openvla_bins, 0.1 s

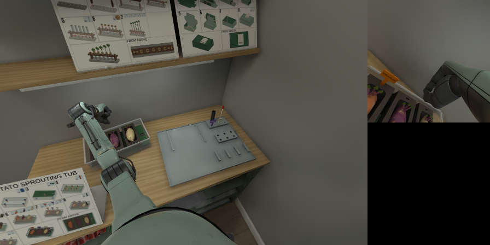R -475 -11 875, 17 52 83, -36 -76 55, 0, tips 18 45 148, 24 60 150, 8 53 85, -13 49 76. Base. Camera 798, 0 -70 -71

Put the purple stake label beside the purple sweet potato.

144 127 129 128 128 128 11 127 124 128 127 133 128 128 128 130 128 128 130 128 128 128
